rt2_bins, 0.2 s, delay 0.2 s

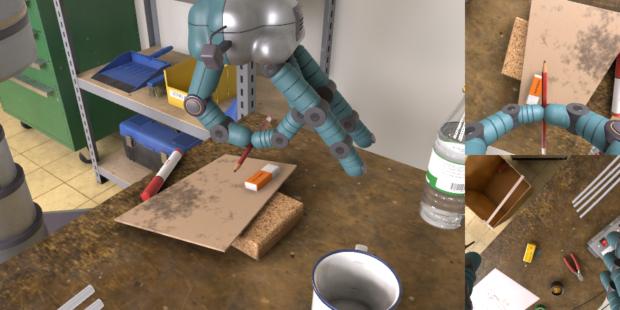R 752 31 372, 0 0 -100, 0 100 0, 202, tips 0 -119 232, 37 116 235, 0 116 235, -37 116 235. L 307 568 84, 5 6 -100, -43 -90 -8, 0, tips 0 16 208, 37 -151 217, 0 -9 211, -37 -154 215. Camera 872 496 436, -84 6 -54, 9 100 -3

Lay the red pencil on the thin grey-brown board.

0 128 128 128 128 128 128 0 128 128 128 128 128 128 128 128 128 128 128 128 131 110 128 130 126 79 255 128 128 128 128 128 128 128 128 128 128 128 128
